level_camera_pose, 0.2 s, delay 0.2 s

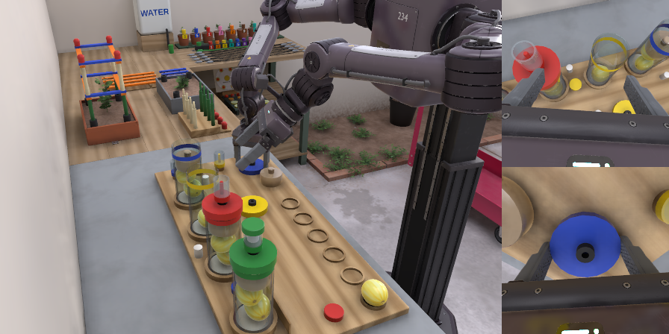R -1 694 1237, 0 100 0, -92 0 40, 85. L -22 451 864, -70 71 -2, -3 0 100, 104. Base. Camera 727, 0 49 87, 100 1 0
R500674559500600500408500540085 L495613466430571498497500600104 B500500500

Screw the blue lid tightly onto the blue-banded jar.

R499670559500600500407500538074
